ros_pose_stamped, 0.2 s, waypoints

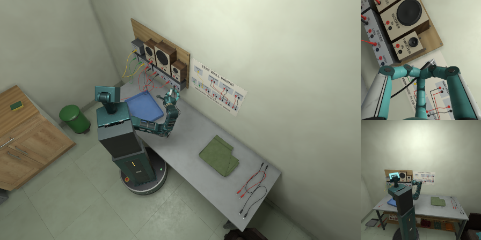R 166 -448 504, 85 -53 4, -46 -70 55, 0, tips 0 -10 138, 5 3 134, -9 5 138. Base. Camera -752 -225 1620, 50 -15 -86, -29 -96 0
pose: {position: {x: 0.1658, y: -0.4480, z: 0.5037}, orientation: {x: 0.692, y: 0.009, z: 0.607, w: 0.390}}
gripper: {position: 0.0001}
thumb: {thumb_x: 0.0000, thumb_y: -0.0095, thumb_z: 0.1378}
index: {index_x: 0.0048, index_y: 0.0028, index_z: 0.1343}
middle: {middle_x: -0.0086, middle_y: 0.0049, middle_z: 0.1383}
base: {forward: 0.0000, left: 0.0000, turn_left: 0.000}

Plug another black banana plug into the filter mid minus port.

pose: {position: {x: 0.1644, y: -0.4584, z: 0.5636}, orientation: {x: 0.721, y: -0.090, z: 0.627, w: 0.281}}
gripper: {position: 0.0155}
thumb: {thumb_x: 0.0000, thumb_y: 0.0114, thumb_z: 0.1198}
index: {index_x: -0.0152, index_y: -0.0082, index_z: 0.1133}
middle: {middle_x: 0.0174, middle_y: -0.0101, middle_z: 0.1103}
base: {forward: -0.0001, left: 0.0000, turn_left: 0.000}
